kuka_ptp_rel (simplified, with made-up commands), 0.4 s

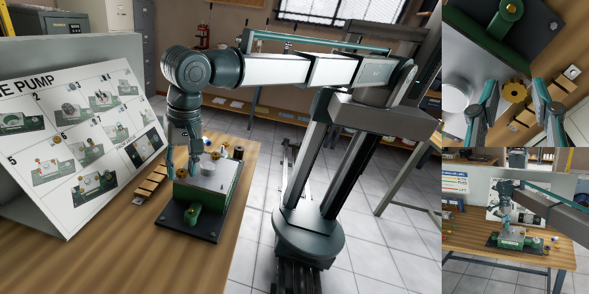R joints 40 91 197 197 0 -91 -80, 703 -551 94, -1 -1 -100, 64 -77 0, 36. Torso joints 676. Base. Camera 1087 -390 411, -85 -17 -51, -26 96 12

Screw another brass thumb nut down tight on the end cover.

PTP_REL {A1 -0.03, A2 0.00, A3 -0.8, A4 -0.8, A5 -0.14, A6 0.42, A7 -47.61}
